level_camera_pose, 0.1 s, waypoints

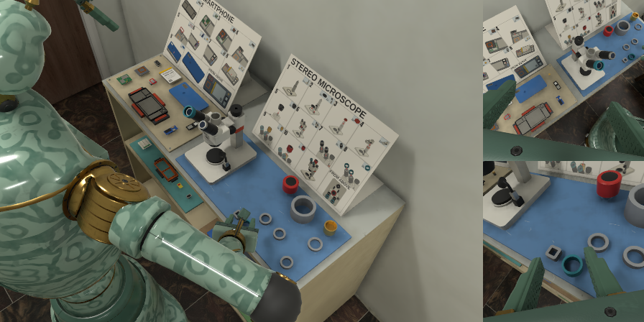R 2 1054 596, 17 58 80, 98 -1 -21, 49. L -304 642 965, 61 79 4, -13 14 -98, 110. Base. Camera 1139, 0 80 61, 100 0 0
R500763399517558580598499479049 L424661491561579504487514402110 B500500500

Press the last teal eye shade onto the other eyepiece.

R502768399518559579598500478049 L424661491561579503488514402110
